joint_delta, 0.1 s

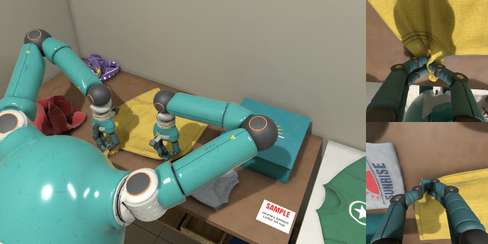R joints 133 72 -83 134 107 -82 0, 367 -129 40, -2 0 -100, 0 100 0, 0, tips 0 -5 145, 12 -3 144, -12 6 147. L joints 141 61 -91 140 -73 75 15, 313 93 21, -3 4 -100, 0 -100 -4, 0, tips 0 12 145, 12 -5 146, -12 -4 147. Torso joints 305. Base. Camera -275 -545 897, 64 35 -68, 48 -88 0

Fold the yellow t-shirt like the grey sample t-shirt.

R500499502486514494487500t500528481i500482488m500475486 L501511511483530509470501t500470482i500524486m500524486 B500500500
